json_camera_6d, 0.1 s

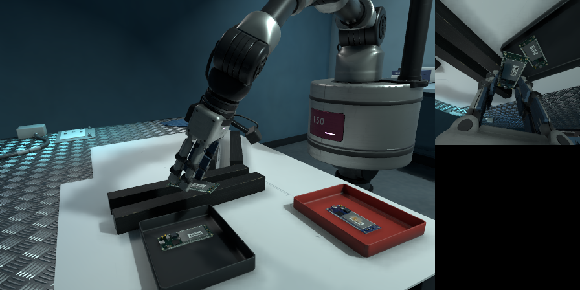R -61 58 586, -39 80 46, -43 28 -86, 44. Camera 340, -4 -96 -29
{"arm": {"position": [-0.061, 0.058, 0.586], "rotation": [0.815, 0.530, -0.235, -0.430, 0.281, -0.858], "gripper": 0.044}}

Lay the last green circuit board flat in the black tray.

{"arm": {"position": [-0.056, 0.067, 0.557], "rotation": [0.867, 0.486, -0.110, -0.276, 0.285, -0.918], "gripper": 0.038}}
